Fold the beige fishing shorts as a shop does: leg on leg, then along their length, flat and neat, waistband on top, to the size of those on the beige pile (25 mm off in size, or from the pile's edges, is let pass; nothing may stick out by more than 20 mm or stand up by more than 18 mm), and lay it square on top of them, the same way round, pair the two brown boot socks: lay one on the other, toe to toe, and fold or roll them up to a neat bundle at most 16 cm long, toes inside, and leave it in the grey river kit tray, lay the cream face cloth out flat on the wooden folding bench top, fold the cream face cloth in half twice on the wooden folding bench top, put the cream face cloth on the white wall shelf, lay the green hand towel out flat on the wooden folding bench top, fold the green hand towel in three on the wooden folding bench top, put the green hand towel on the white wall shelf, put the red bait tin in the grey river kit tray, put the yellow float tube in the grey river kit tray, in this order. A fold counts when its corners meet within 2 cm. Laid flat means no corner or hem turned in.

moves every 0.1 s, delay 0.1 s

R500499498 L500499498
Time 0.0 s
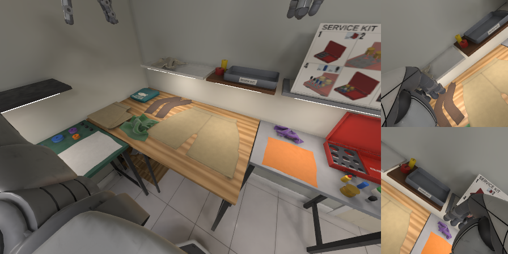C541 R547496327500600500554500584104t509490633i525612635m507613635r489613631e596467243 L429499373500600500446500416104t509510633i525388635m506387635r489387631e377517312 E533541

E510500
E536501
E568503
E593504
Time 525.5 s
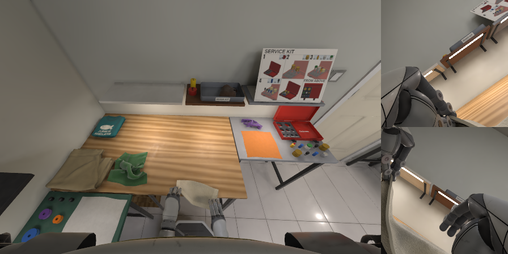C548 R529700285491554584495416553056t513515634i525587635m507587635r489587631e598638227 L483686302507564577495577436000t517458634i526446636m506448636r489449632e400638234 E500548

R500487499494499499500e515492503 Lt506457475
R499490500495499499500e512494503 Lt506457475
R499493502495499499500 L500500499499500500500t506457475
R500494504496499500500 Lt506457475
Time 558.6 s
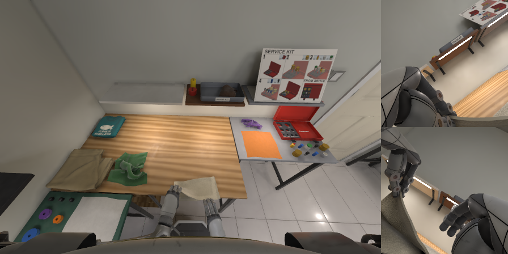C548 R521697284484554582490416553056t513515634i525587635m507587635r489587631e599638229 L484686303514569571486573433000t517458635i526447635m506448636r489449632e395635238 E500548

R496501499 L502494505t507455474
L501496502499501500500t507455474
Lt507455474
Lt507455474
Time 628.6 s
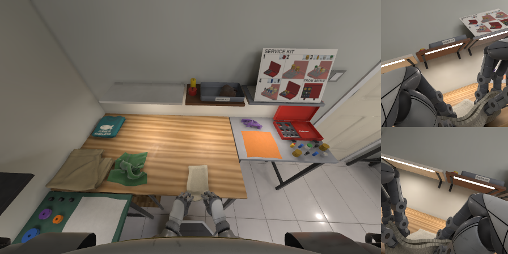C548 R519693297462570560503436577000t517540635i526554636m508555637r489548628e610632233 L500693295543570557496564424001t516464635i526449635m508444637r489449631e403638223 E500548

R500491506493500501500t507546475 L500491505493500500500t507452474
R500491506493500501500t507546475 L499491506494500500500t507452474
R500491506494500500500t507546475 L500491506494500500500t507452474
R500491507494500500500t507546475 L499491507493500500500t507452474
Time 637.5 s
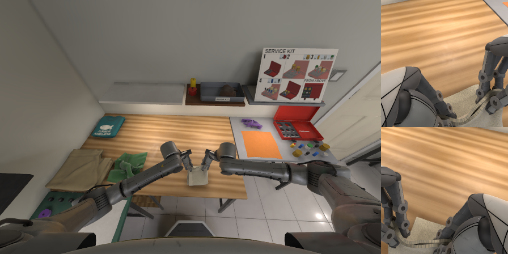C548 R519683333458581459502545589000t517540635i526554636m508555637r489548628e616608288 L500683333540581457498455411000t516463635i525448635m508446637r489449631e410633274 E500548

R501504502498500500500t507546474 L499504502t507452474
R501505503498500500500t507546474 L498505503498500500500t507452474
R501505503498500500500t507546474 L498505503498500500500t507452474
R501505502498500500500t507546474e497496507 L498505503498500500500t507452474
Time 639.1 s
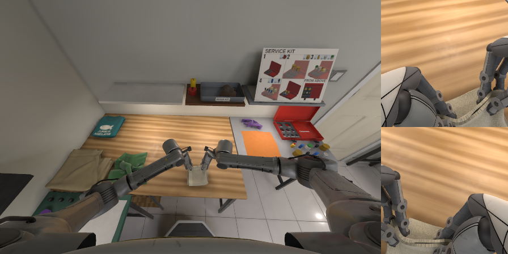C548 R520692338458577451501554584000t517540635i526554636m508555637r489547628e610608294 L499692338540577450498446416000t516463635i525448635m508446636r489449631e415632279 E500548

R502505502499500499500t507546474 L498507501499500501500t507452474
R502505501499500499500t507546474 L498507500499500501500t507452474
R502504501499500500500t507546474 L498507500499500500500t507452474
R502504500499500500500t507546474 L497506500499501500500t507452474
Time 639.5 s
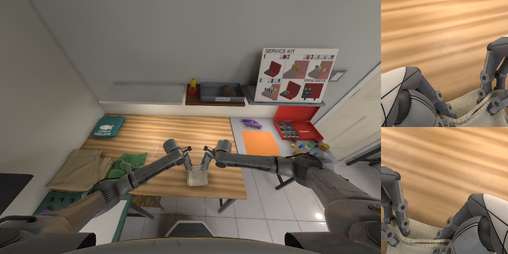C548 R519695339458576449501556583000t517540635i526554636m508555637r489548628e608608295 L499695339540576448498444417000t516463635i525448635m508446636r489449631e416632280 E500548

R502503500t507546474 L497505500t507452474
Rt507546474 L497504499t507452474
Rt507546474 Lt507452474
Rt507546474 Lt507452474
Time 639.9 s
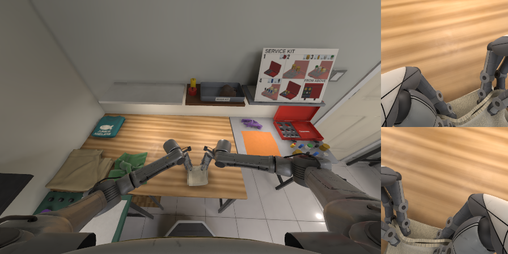C548 R519696339458575449501557582000t517540635i526554636m508555637r489548628e607609295 L499697339540575447498443418000t516463635i525448635m508446636r489449631e417632280 E500548

Rt507546474 Lt507452474
Rt507546474 Lt507452474
Rt506544476i492475486m498484491r500501500 Lt506454476i493523487m498515491r500499500
R502499499t503529487i496488494m498494495r500508502 L498500498t503469486i496511494m498505495r500492501
R502499498t500503497i499507499m500510498r500516503 L498499497t500495497i500491500m500490498r500484501
R502498497t498488500i499517501m501518499r500519502 L498498496t498510499i500481500m501485499r500481501
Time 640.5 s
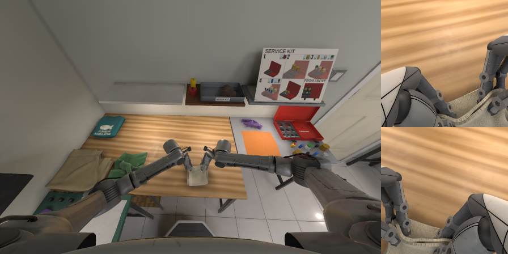C548 R519696339458575449501557582000t517541634i527556636m505556636r489552630e608609295 L499697339540575447498443418001t517461635i525445636m505444636r489444632e417632280 E500548

Rt497485500i499518499m501517499 L499498496499500500500t498513500i500482499m501483500r500488499
R500498497t497484501i498515499r500511500 L500498497t498514500i499484499m500487500r500492499
R498498496t499494500i499505499m500503500r500507500 L501498497500500500500t499505500i500495500m500495500
Rt500499500i500499500 L501498497t500500501r500497500
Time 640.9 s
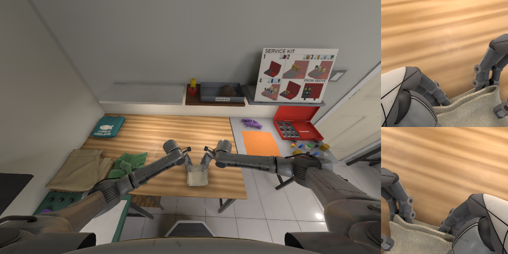C548 R520696339458575449502557582031t515528634i525574635m507574635r489569631e608609295 L499697338540575447498443418030t515472634i525426635m507426635r489429631e417632280 E500548

R499498497t500502500m500499501 L501498497t500498501i500502501
R499498497 L500497497
R499498497 L500497497i500501500
R499498497 L500498497
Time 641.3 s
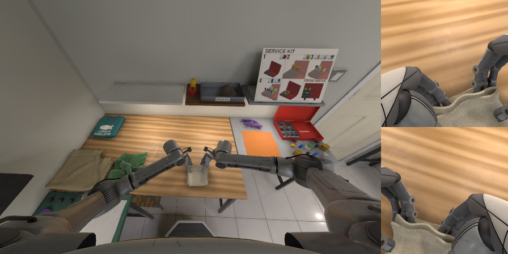C548 R520695338458575449501557582031t515527634i525574635m507574635r489574631e609609294 L499696338539575447498443418030t515472635i525426636m506426635r489426631e416633279 E500548

R499498498 L500498497
hold
R499499499
hold
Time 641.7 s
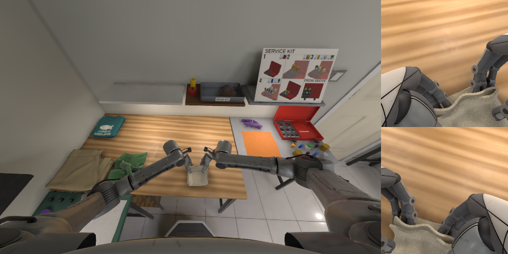C548 R519695337458575449501557582030t515527634i525574635m507574636r489574631e609609294 L499696337539575447498443418030t515472635i525426635m506426635r489426631e416633279 E500548

hold
R500498501 L500499502
R500498503 L500498504
R500498505 L500498505
R500499505 L500498505
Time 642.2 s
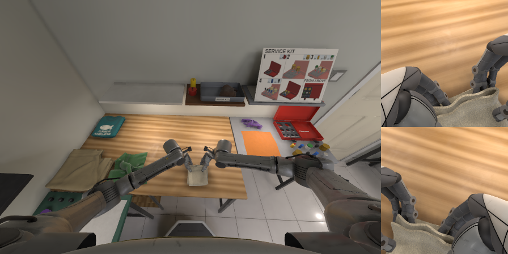C548 R519695338458575449501557582030t515527634i525574635m507574636r489574631e608609295 L499695338539575447498443418030t515472635i525426635m506426635r489426631e416632280 E500548

R500498505 L500498505
R500498505 L499498505
R500498505500500500500 L499498505
R501498505 L500498505
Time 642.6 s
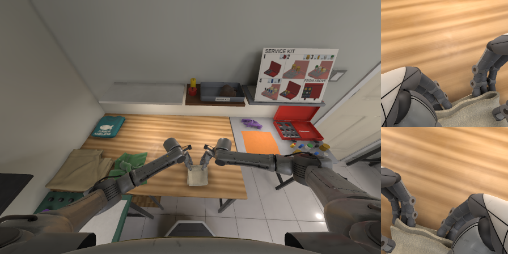C548 R520694341458575449501557582030t515527634i525574635m507574636r489574631e608608296 L499695341539575447498443418030t515472635i525426635m506426635r489426631e417632281 E500548

R501498505 L500498505
R501498505 L500498505
R500498504 L499498505
R500498504 L499498505
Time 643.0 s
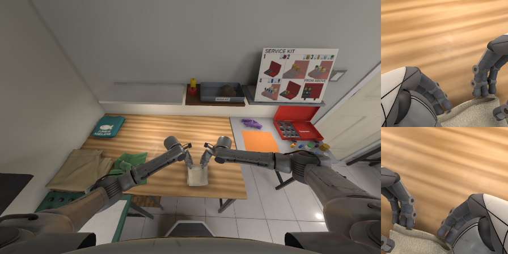C548 R520694343458575449501557582030t515527634i525574635m507574636r489574631e607607297 L500694343539575447498443418030t515472635i525426635m506426635r489426631e418631283 E500548

R500498505 L500498505
R500497505 L500497505
R501494505 L499493505
R502490505e501491508 L498490505
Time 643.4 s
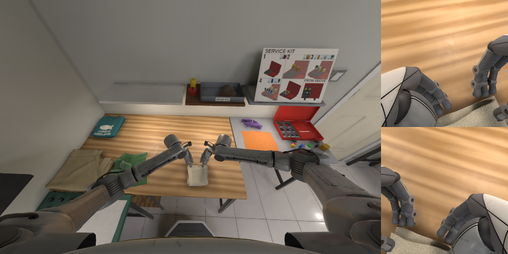C548 R520693346458575448501557582030t515527634i525574635m507574636r489574631e606606298 L500694346539575447498443418030t515472635i525426635m506426635r489426631e419630285 E500548

R503487506 L497488506
R503487505 L497487506
R502488505 L498487506e497493510
R502487505 L498487505
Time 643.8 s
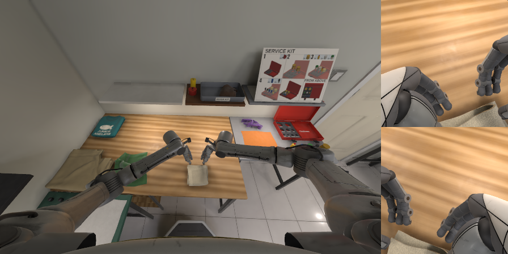C548 R522688348458575449501557582030t515527634i525574635m507574636r489574631e608603301 L499689348540575447498443418030t515472635i525426635m506426635r489426631e418628287 E500548

R503487506 L498488505
R502488505 L498488505
R501492502 L499492503
hold
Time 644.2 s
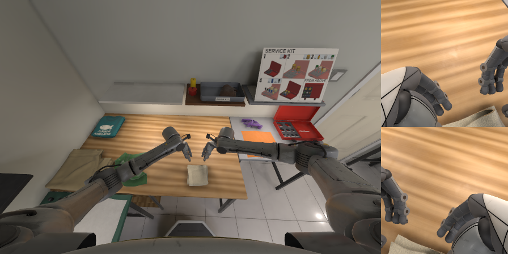C548 R523683351458575449502557582030t515527634i525574635m507574636r489574631e609600302 L498684351539575447498443418030t515472635i525426635m506426635r489426631e417626290 E500548

hold
hold
R496501497500499500500 L499498489501500500500
R493502495500498500500 L499497480502501500500
R492502493500497500500 L499497475502501499500
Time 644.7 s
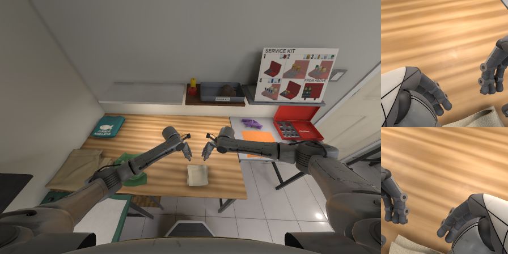C548 R522684351458575448501557582030t515527634i525574635m507574636r489574631e609599302 L498683350539575447498443418030t515472635i525426635m506426635r489426631e416626289 E500548

R492502493500497500500 L499498475502501499500
R492502494500497500500 L500498475502501499500
R492502495500497500500 L500498475502501500500
R493502494500497500500 L499498475502501500500
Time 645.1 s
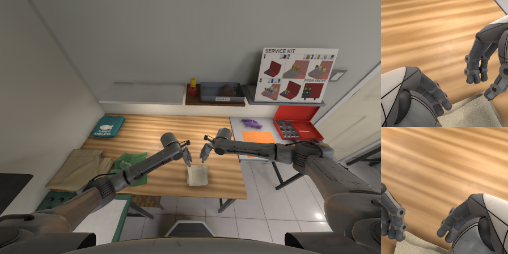C548 R519685348461575446497557582030t515527634i525574635m507574636r489574631e607601303 L498683340539577450496446416030t515472635i525426635m506426635r489426631e412630282 E500548

R493503493500497500500 L499497476502501499500
R492503493500497500500 L500497476502502499500
R492502494500497500500 L500498475502502500500
R493502494501497500500 L500498475502501500500
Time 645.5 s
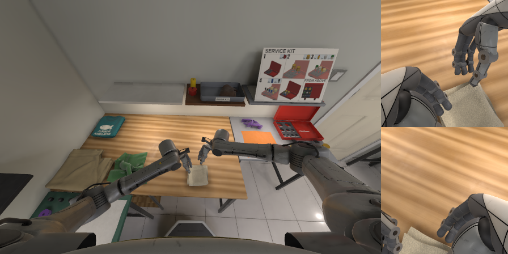C548 R516686346463575444494558581030t515527634i525574635m507574636r489574631e605602304 L498682330539578452495449414030t515472635i525426635m506426635r489426631e408632274 E500548

R493502494501498500500 L500498476502501499500
R492502494500498500500 L500497475502501499500e492502485
R492503494500497500500 L500498476502501499500
R492505495 L504502479
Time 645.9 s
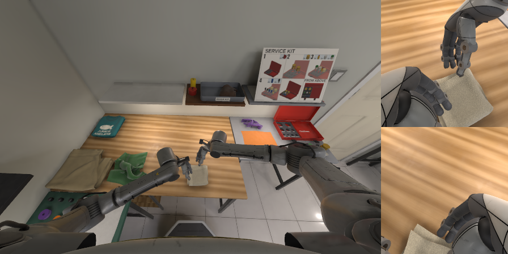C548 R513688344465575443491557581030t515527634i525574635m507574636r489574631e603603304 L498681320539580454493453412030t515472635i525426635m506426635r489426631e405634266 E500548

R492507496 L508506481
R492508496 L511507482
R492508496 L511507483
R492508497 L510507483
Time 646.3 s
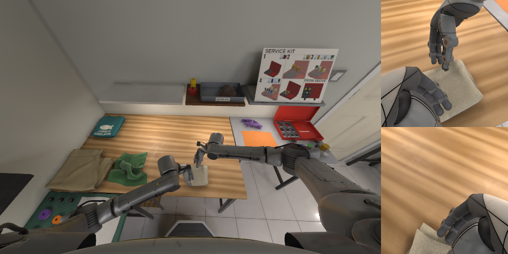C548 R510691343466575443489557581030t515527634i525574635m507574636r489574631e600606304 L501683312539580454493453412030t515472635i525426635m506426635r489426631e406637260 E500548

R492508497 L509507484
R495506497 L506507489
R499504498 L504506494
R500503499 L503505498
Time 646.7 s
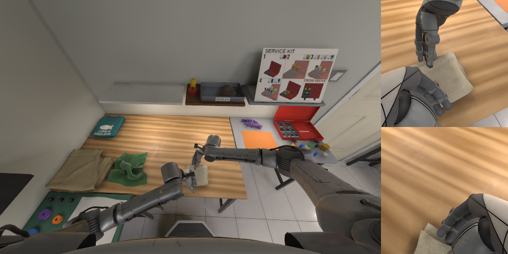C548 R507694342466575443489557581030t515527634i525574635m507574636r489574631e597608304 L505687306539580454493453412030t515472635i525426635m506426635r489426631e409639256 E500548

R500503499 L502506499
R500502499 L502506499
R500502499 L501505498
R500503499 L501505498
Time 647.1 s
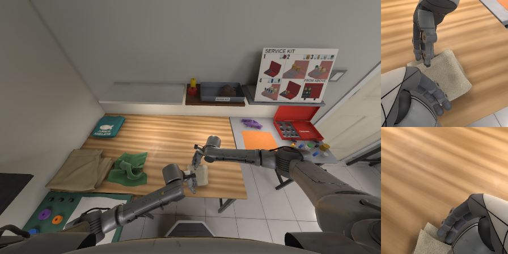C548 R507696342466575443489557581030t515527634i525574635m507574636r489574631e596609303 L505689306539580454492453412030t515472635i525426635m506426635r489426631e410639256 E500548

R500503499 L501505498
L501503499
Rr500501501
hold
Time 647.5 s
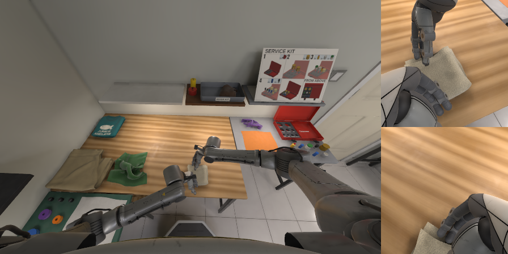C548 R507697342466575443489557581030t515527634i525574635m507574636r489573631e596609303 L506691305539580454493453412030t515472635i525426635m506426635r489426631e411640255 E500548

hold
L500501500
Rr500502500 L499502502
L499503503
L498503503
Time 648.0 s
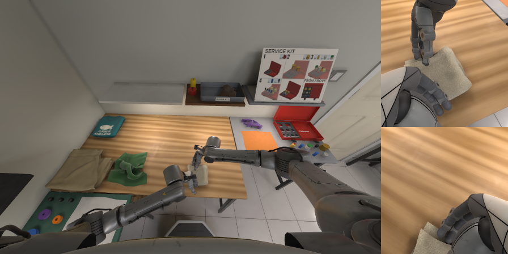C548 R507697342466575443489557581030t515527634i525574635m507574636r489574631e596609303 L506692306539580454493453412030t515472635i525426635m506426635r489426631e411640255 E500548

L498503503
L498503503
L499503503
Rr500502501 L499503503
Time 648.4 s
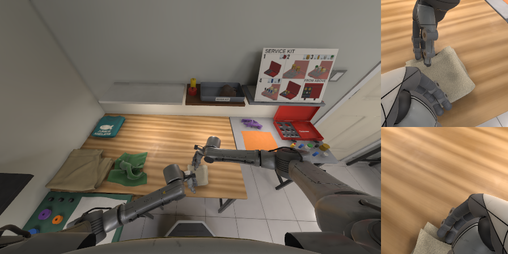C548 R507697342466575443489557581030t515527634i525574635m507574636r489574631e596609303 L505694308539580454493453412030t515472635i525426635m506426635r489426631e411639256 E500548

L499502504
L499500504
L499499505
L498500505
